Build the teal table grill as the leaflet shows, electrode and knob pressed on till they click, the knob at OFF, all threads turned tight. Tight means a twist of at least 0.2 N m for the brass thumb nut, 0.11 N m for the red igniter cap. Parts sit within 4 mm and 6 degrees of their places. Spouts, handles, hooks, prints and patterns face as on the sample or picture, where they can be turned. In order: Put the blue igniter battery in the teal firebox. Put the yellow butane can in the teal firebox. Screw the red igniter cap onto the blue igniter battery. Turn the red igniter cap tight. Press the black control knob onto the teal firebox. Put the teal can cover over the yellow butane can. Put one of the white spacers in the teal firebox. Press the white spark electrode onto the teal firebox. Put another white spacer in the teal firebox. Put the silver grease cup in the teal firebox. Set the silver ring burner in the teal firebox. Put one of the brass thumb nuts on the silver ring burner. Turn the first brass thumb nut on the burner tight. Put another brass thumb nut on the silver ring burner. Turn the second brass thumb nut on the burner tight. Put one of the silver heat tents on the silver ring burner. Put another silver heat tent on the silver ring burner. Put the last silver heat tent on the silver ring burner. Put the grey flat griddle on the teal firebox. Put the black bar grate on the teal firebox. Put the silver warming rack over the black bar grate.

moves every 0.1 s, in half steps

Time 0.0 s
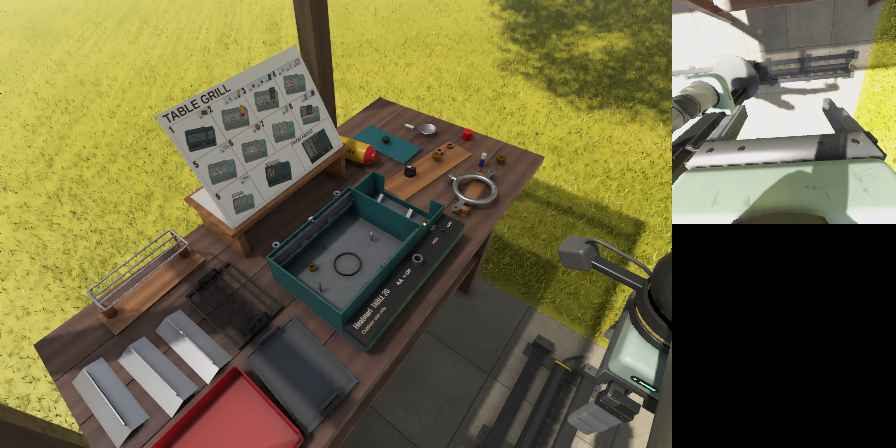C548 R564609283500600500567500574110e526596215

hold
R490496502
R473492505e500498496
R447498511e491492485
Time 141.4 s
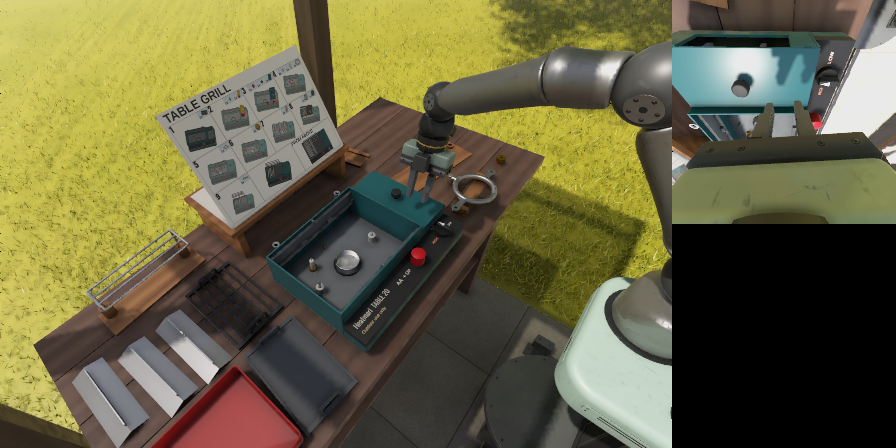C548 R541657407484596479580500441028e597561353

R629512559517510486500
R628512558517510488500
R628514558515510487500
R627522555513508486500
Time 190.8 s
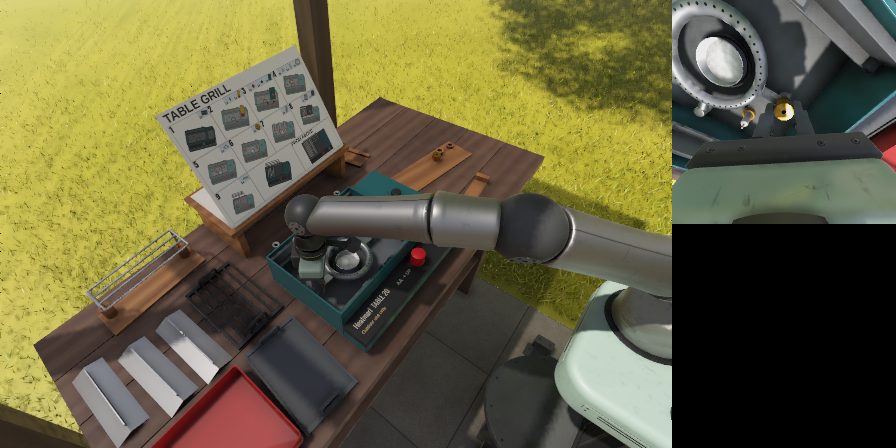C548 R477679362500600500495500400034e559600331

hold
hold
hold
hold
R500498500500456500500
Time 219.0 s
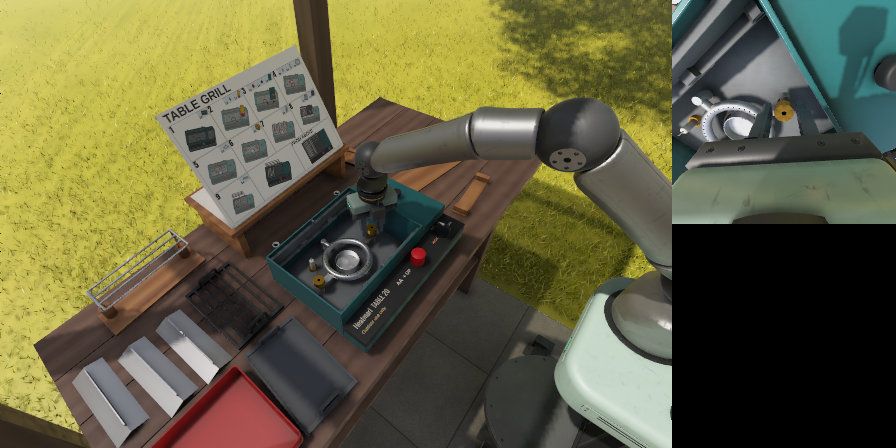C548 R510679400500600500591500541034e577578354

R500500500500384500500
R500500500500386500500
R500500500500386500500
R500500500500386500500
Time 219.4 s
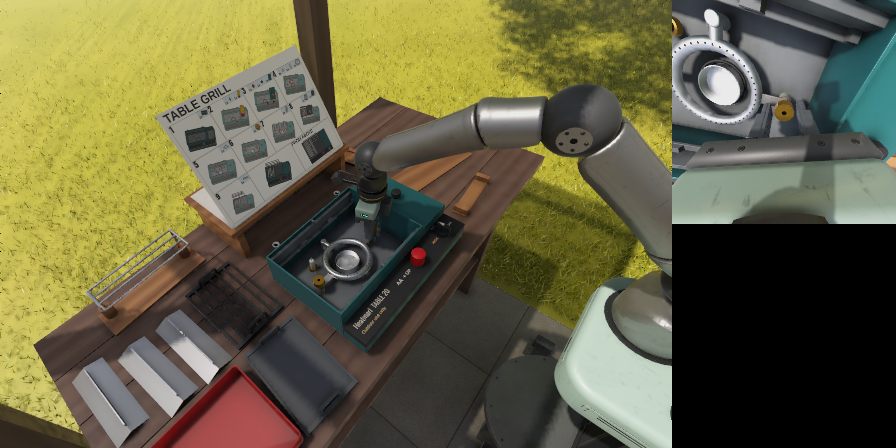C548 R510679400500600500527500596034e580577361

R500500500500386500500
R500500500500386500500
R500500500500386500500
R500500500500386500500
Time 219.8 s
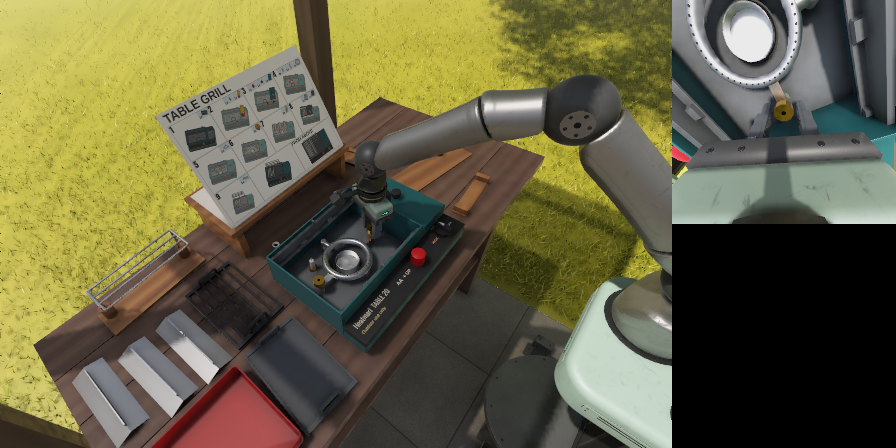C548 R510679400500600500444500583034e584578368

R500500500500386500500
R500502500500386500500
R500500500500384500500e512504523
R501500498500386500500
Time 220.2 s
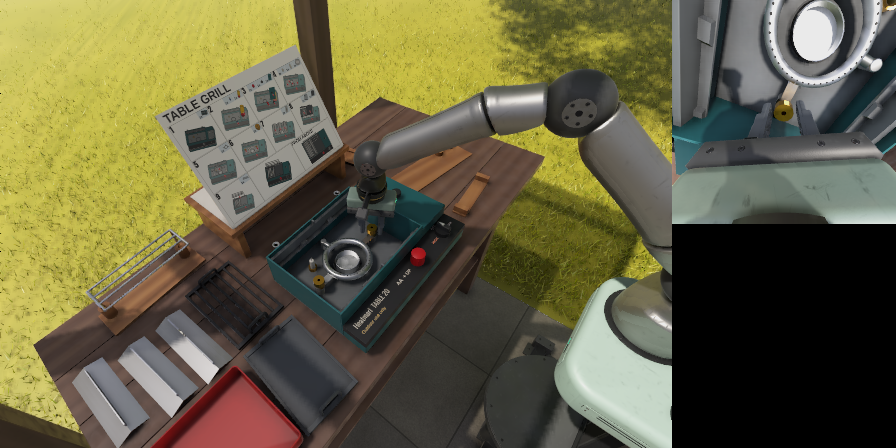C548 R510679400500600500401500510034e587579374

R501500498499386502500
R500502500499386502500
R500500500500386500500
R500500500502386501500
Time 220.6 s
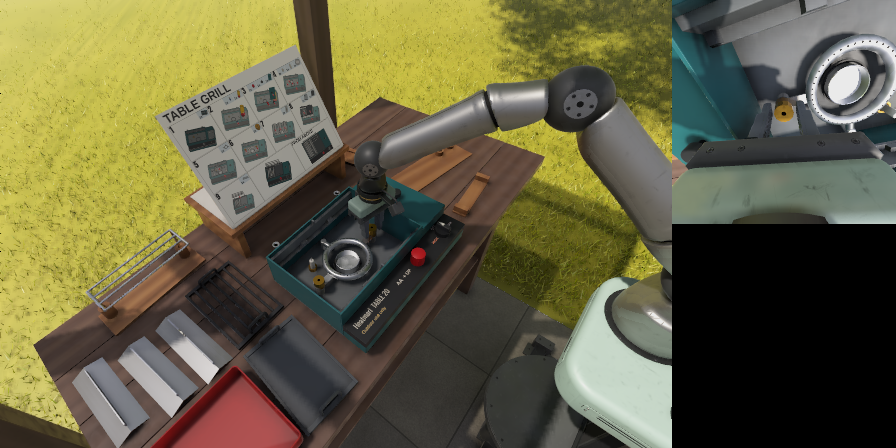C548 R510679399500600500428500431034e590581381

R499500502500404500500
R500500500500448500500
hold
hold
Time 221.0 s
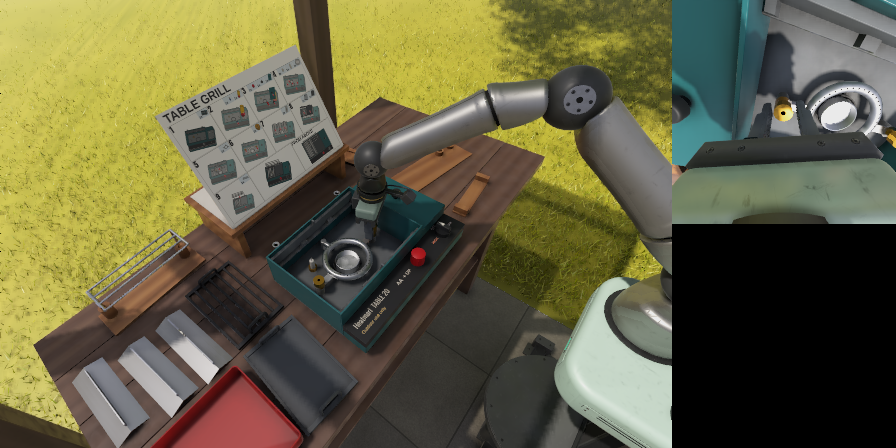C548 R510679399500600500466500406034e591583384

hold
R500500500500500500466
hold
hold
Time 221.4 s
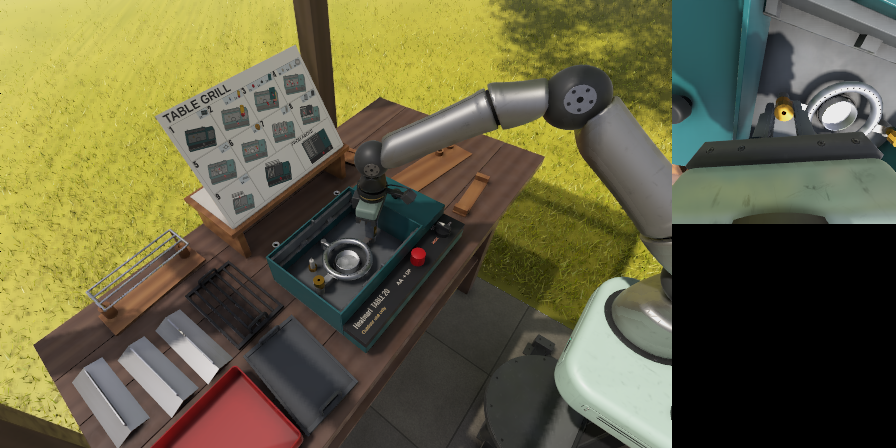C548 R510679400500600500465500406026e591583384

hold
R500500500500518500500
R500500500500562500500
R500500500500600500500
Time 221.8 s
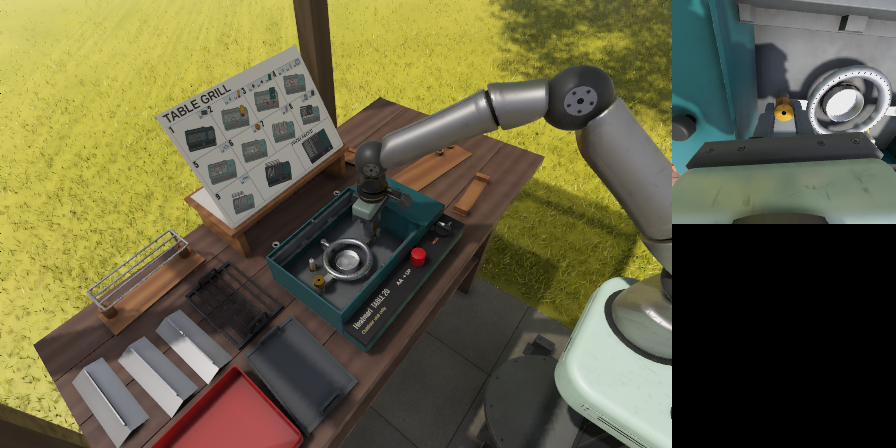C548 R510679400500600500438500422026e591582382

R500500500498614499500
R500500500498614499500
R500500500500614500500
R500502500500614500500
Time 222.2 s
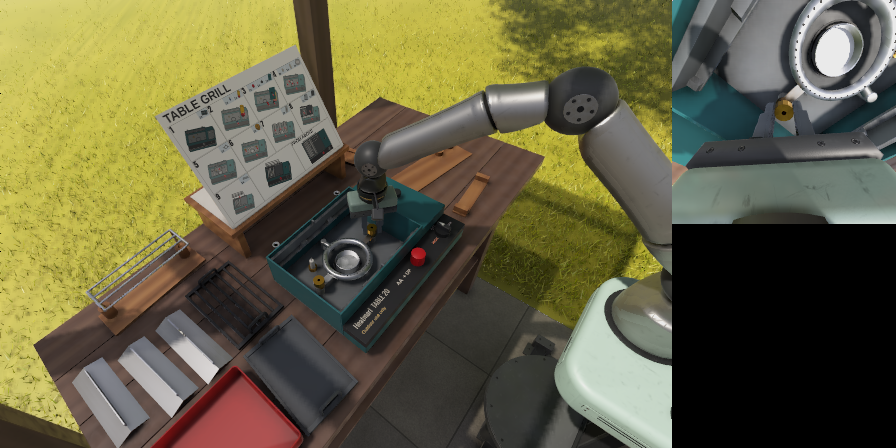C548 R510679400500600500400500497026e588579376

R500502500500614500500
R500502500500614500500
R500502500500616500500
R500502500500616500500
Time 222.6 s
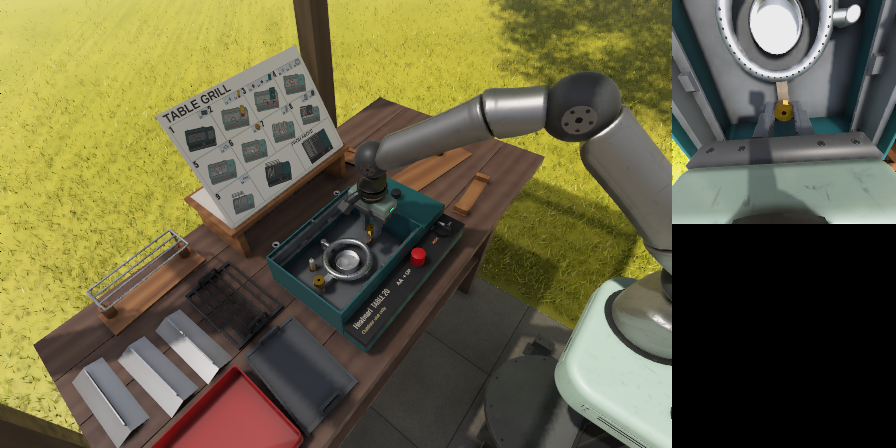C548 R510679400500600500433500575026e584578370

R500502500500614500500
R500502500500614500500
R500502500500614500500
R500502500500614500500
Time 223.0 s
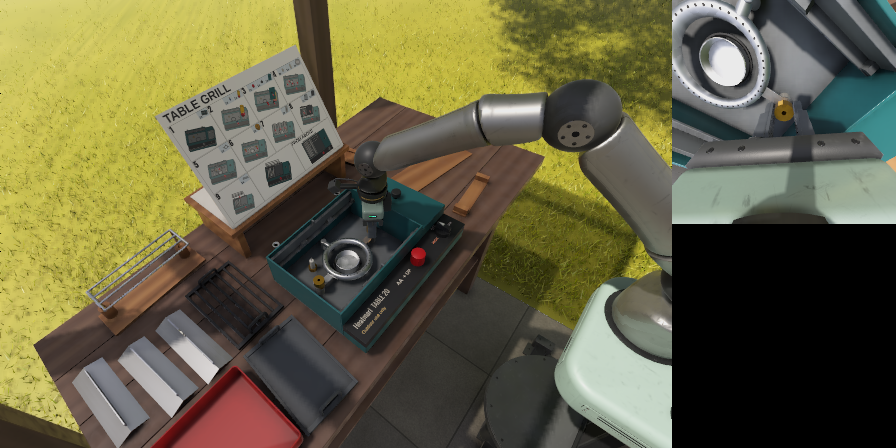C548 R510679400500600500514500599026e581577363

R500502500500614500500
R500502500500614500500
R500502500500614500500e483504466
R500502500500614500500
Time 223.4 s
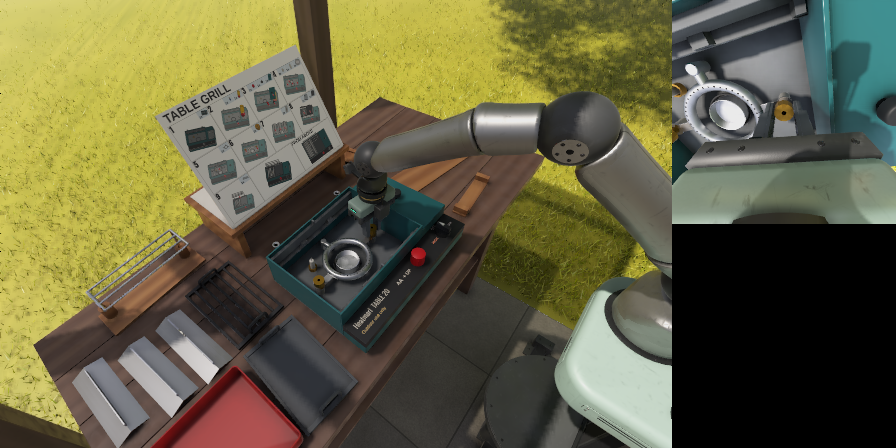C548 R510679400500600500584500554026e577578356

R500502500500614500500
R500502500499614502500
R500502500499614502500
R500502500500616500500
